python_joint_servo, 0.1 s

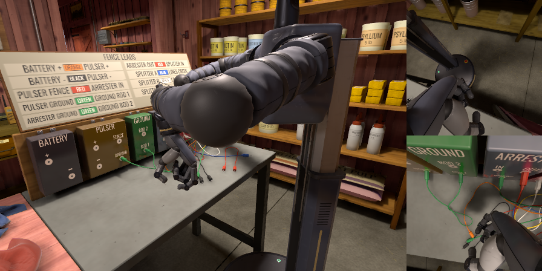R joints 78 71 -93 119 -85 62 -64, 415 -191 189, -17 84 -51, 26 -46 -85, 16, tips 17 25 106, 17 69 108, 7 43 74, -10 41 66, -22 39 59. L joints 75 52 -90 122 -98 100 85, 391 253 164, 43 32 -84, 87 8 48, 17, tips 17 -25 107, 17 -69 108, 7 -44 75, -10 -41 66, -21 -39 59. Torso joints 782. Base. Camera 297 768 471, 1 -95 -31, -100 -1 -2
right.servo_j([1.362, 1.233, -1.623, 2.081, -1.478, 1.074, -1.115])
right.gripper.move(0.016)
right.move_thumb(0.017, 0.025, 0.106)
right.move_index(0.017, 0.069, 0.108)
right.move_middle(0.007, 0.043, 0.074)
right.move_ring(-0.010, 0.041, 0.066)
right.move_little(-0.022, 0.039, 0.059)
left.servo_j([1.315, 0.904, -1.575, 2.135, -1.709, 1.738, 1.489])
left.gripper.move(0.017)
left.move_thumb(0.017, -0.025, 0.107)
left.move_index(0.017, -0.069, 0.108)
left.move_middle(0.007, -0.044, 0.075)
left.move_ring(-0.010, -0.041, 0.066)
left.move_little(-0.021, -0.039, 0.059)
torso.move(0.782)
base.move(0.000, 0.000, 0.000)

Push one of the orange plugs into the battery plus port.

right.servo_j([1.359, 1.226, -1.609, 2.051, -1.396, 1.113, -1.249])
right.gripper.move(0.017)
right.move_index(0.017, 0.070, 0.108)
right.move_little(-0.021, 0.039, 0.059)
left.servo_j([1.282, 0.861, -1.526, 2.028, -1.586, 1.719, 1.721])
left.move_little(-0.021, -0.040, 0.059)
